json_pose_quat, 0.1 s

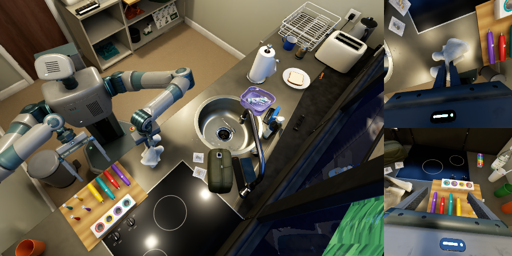R 538 -54 1123, 73 15 -67, 21 -98 0, 128. L 523 217 1048, 0 0 -100, 8 -100 0, 10. Base. Camera 996 142 2065, -39 27 -88, 51 86 4
{"right": {"position": [0.538, -0.054, 1.123], "rotation": [0.042, -0.909, -0.096, -0.404], "gripper": 0.128}, "left": {"position": [0.523, 0.217, 1.048], "rotation": [0.001, -0.999, -0.042, 0.001], "gripper": 0.010}, "base": [0.000, 0.000, 0.000]}

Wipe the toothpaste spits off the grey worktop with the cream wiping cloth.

{"left": {"position": [0.523, 0.215, 1.035], "rotation": [0.000, -0.999, -0.040, 0.000], "gripper": 0.006}}
